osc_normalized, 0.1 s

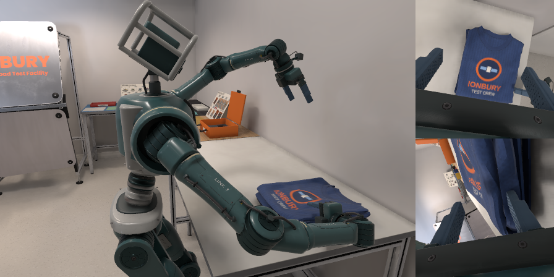R 523 -196 83, -3 94 -34, 0 -34 -94, 60. L 575 44 439, 53 -2 -85, 6 -100 6, 110. Base. Camera 30 -895 581, 18 94 -28, 98 -19 -1

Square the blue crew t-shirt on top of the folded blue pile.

[-0.002, 0.011, -0.004, 0.000, 0.000, 0.000, -0.09, 0.000, 0.000, 0.000, 0.000, 0.000, 0.000, -1.00, 0.000, 0.000, 0.000]
